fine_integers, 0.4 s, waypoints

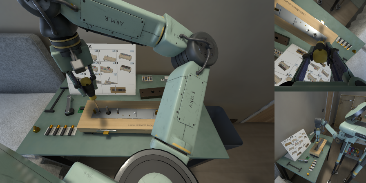R 414 291 262, -1 0 -100, -81 58 0, 31. Base. Head 22 48. Camera 229 29 536, 62 25 -74, 37 -93 0
41366,29062,26249,14303,-27885,26,3087,0,0,0,3834,8389

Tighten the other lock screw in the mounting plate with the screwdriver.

41340,29076,25649,15621,-27192,26,97,-13,-9,1,3804,8379
